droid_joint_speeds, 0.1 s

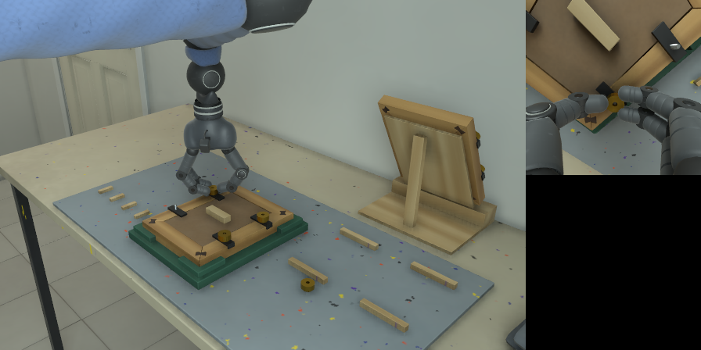R joints 94 25 -109 96 -73 1 29, 778 -81 62, 0 -1 -100, -65 76 -1, 12, tips 0 -18 158, 15 15 159, -15 17 160. Torso joints 720. Base. Camera 154 -921 614, 61 66 -44, 73 -68 -1

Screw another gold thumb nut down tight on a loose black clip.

[-0.15, 0.03, 0.25, -0.03, -0.22, -0.10, 1.82, 1.00, 0.000, 0.000, 0.000, 0.000, 0.000, 0.000, 0.000, 0.000, 0.000, 0.000, 0.000, 0.000, 0.00]
